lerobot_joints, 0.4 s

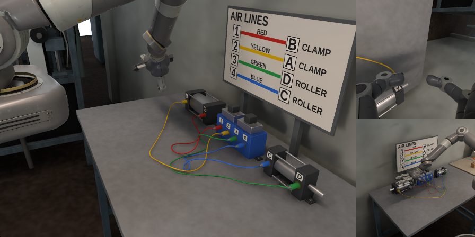R joints 21 67 56 103 -103 17 16, 662 348 172, 35 57 -74, 15 75 65, 42, tips 0 -34 158, 30 125 157, 0 31 160, -30 124 157. Torso joints 930. Base. Camera 0 -684 560, 54 72 -43, 80 -60 0
{"j1.pos": 21.1, "j2.pos": 67.0, "j3.pos": 56.3, "j4.pos": 103.0, "j5.pos": -103.4, "j6.pos": 16.5, "j7.pos": 15.8, "grip.pos": 28, "thumb_x.pos": 0.0, "thumb_y.pos": -33.9, "thumb_z.pos": 158.0, "index_x.pos": 30.3, "index_y.pos": 125.1, "index_z.pos": 156.6, "middle_x.pos": 0.0, "middle_y.pos": 31.5, "middle_z.pos": 160.0, "ring_x.pos": -30.3, "ring_y.pos": 124.3, "ring_z.pos": 156.9, "t1.pos": 930.2, "forward.pos": 0.0, "left.pos": 0.0, "turn_left.pos": 0.0}

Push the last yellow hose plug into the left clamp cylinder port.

{"j1.pos": 21.3, "j2.pos": 66.6, "j3.pos": 56.7, "j4.pos": 103.7, "j5.pos": -103.6, "j6.pos": 16.7, "j7.pos": 16.3, "grip.pos": 28, "thumb_x.pos": 0.0, "thumb_y.pos": -34.3, "thumb_z.pos": 157.5, "index_x.pos": 30.3, "index_y.pos": 125.2, "index_z.pos": 156.9, "middle_x.pos": 0.0, "middle_y.pos": 32.6, "middle_z.pos": 159.3, "ring_x.pos": -30.3, "ring_y.pos": 124.4, "ring_z.pos": 156.8, "t1.pos": 930.2, "forward.pos": 0.2, "left.pos": 0.0, "turn_left.pos": 0.0}
